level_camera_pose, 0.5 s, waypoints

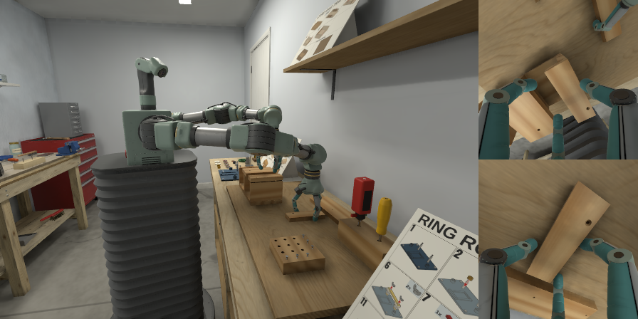R 282 424 869, -1 100 0, -18 0 98, 76, tips 0 -46 146, 40 23 146, -40 23 146. L 146 279 1037, -2 100 -7, 21 -7 -98, 77, tips 0 47 147, 40 -23 147, -40 -23 146. Base. Camera 462, 0 22 97, 100 1 0
R571606467499600500482500598076t500500500i500500500m500500500 L537570509498600493521493402077t500500500i500500500m500500500 B500500500

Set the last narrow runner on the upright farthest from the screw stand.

R571606467500600500482500598062t500509500i494496500m506496500 L536570509498600493521493402077i500499500
